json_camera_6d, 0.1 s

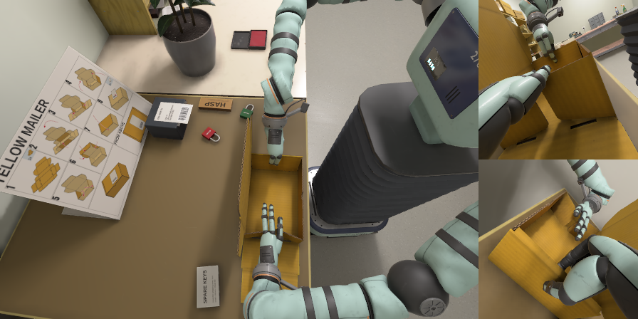R 105 0 686, 7 46 88, -13 88 -45, 1, tips 13 29 103, 14 48 103, 6 37 55. L 104 207 641, 36 -3 93, 24 97 -6, 23, tips 42 -89 62, 22 -121 81, 3 -127 88. Base. Camera 680, -7 -43 -90
{"right": {"position": [0.105, 0.000, 0.686], "rotation": [0.989, 0.088, -0.121, -0.134, 0.881, -0.453], "gripper": 0.001, "thumb": [0.013, 0.029, 0.103], "index": [0.014, 0.048, 0.103], "middle": [0.006, 0.037, 0.055]}, "left": {"position": [0.104, 0.207, 0.641], "rotation": [0.900, -0.250, -0.358, 0.243, 0.968, -0.065], "gripper": 0.023, "thumb": [0.042, -0.089, 0.062], "index": [0.022, -0.121, 0.081], "middle": [0.003, -0.127, 0.088]}, "base": [0.000, 0.000, 0.000]}

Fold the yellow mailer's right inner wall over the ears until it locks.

{"right": {"position": [0.104, -0.002, 0.686], "rotation": [0.989, 0.090, -0.118, -0.139, 0.835, -0.533], "gripper": 0.000, "thumb": [0.017, 0.059, 0.087], "index": [0.019, 0.024, 0.089], "middle": [0.006, 0.038, 0.053]}, "left": {"position": [0.105, 0.207, 0.643], "rotation": [0.896, -0.254, -0.363, 0.247, 0.967, -0.067], "gripper": 0.023, "thumb": [0.042, -0.088, 0.063], "index": [0.023, -0.121, 0.081], "middle": [0.003, -0.129, 0.087]}, "base": [0.000, 0.000, 0.000]}
